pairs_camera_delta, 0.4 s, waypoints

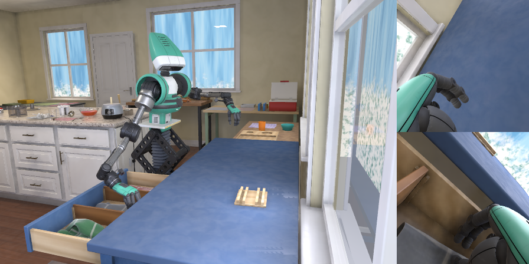R -287 349 1322, 23 97 2, 91 -20 -36, 16, tips 15 32 124, 24 63 125, 6 63 125, -10 41 65, -21 39 59. L 250 -62 2123, 3 98 21, -52 -16 84, 49, tips 15 -15 125, 23 -79 125, 6 -79 125, -10 -41 66, -22 -39 60. Base. Camera 1329, -3 -98 -20

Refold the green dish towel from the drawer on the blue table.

R: position x=-27 y=-155 z=-22 rotation rx=+7.4 ry=-2.4 rz=+6.2 grip=-1 index index_x=+0 index_y=-1 index_z=+0 middle middle_x=+0 middle_y=+0 middle_z=+0 ring ring_x=+0 ring_y=+0 ring_z=+1 little little_x=+0 little_y=+0 little_z=+0 | L: position x=+0 y=+0 z=+0 grip=-1 thumb thumb_x=+0 thumb_y=+0 thumb_z=+0 index index_x=+0 index_y=-1 index_z=+0 middle middle_x=+0 middle_y=-1 middle_z=+0 ring ring_x=+0 ring_y=+0 ring_z=+0 little little_x=+1 little_y=+0 little_z=-1 | base forward=+0 left=+0 turn_left=+0.0
